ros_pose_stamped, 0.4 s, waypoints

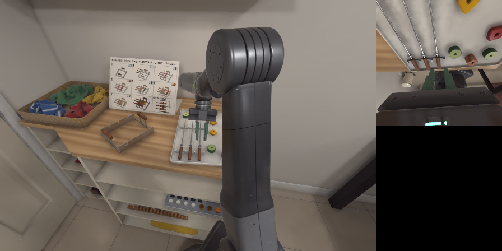R 314 331 205, -41 -28 -87, 57 -82 0, 22. Base. Head 40 39. Camera -103 56 673, 60 49 -63, 64 -77 0
pose: {position: {x: 0.3144, y: 0.3312, z: 0.2049}, orientation: {x: 0.922, y: 0.288, z: -0.247, w: 0.076}}
gripper: {position: 0.0225}
base: {forward: 0.0000, left: 0.0000, turn_left: 0.000}
head: {pan: 0.691, tilt: 0.681}

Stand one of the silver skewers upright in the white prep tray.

pose: {position: {x: 0.3099, y: 0.3316, z: 0.1460}, orientation: {x: 0.922, y: 0.288, z: -0.247, w: 0.076}}
head: {pan: 0.689, tilt: 0.681}
